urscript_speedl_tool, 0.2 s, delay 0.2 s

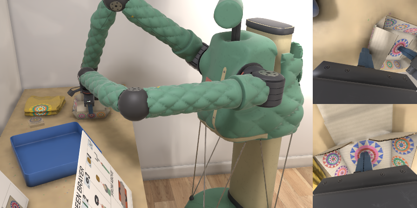R -355 812 1821, -1 100 0, 99 1 13, 0. L -326 766 1627, -3 97 25, -13 -25 96, 0. Base. Camera 825, 0 41 91, 100 0 0

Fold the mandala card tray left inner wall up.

speedl(in_tool([0.000, 0.000, 0.000, 0.00, 0.00, 0.00]), a=5) # right
rq_move(243) # right
speedl(in_tool([0.000, 0.027, -0.102, 0.00, 0.00, 0.00]), a=5) # left
rq_move(255) # left
set_base([0.000, 0.000, 0.00])
